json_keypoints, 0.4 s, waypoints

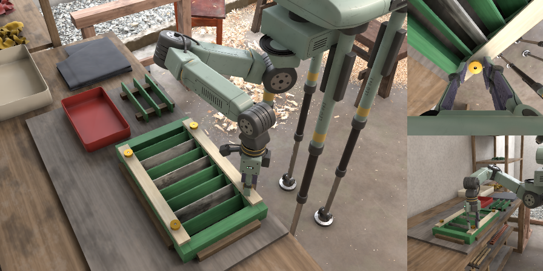R 524 244 103, 0 0 -100, -71 -70 0, 35. Base. Camera 1007 747 981, -39 -59 -71, -83 56 0
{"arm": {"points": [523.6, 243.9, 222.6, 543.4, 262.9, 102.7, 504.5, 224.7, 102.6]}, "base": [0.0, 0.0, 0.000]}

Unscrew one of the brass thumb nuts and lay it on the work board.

{"arm": {"points": [523.2, 243.8, 222.7, 528.7, 252.5, 102.8, 518.4, 235.4, 102.7]}, "base": [-0.2, -0.4, 0.000]}
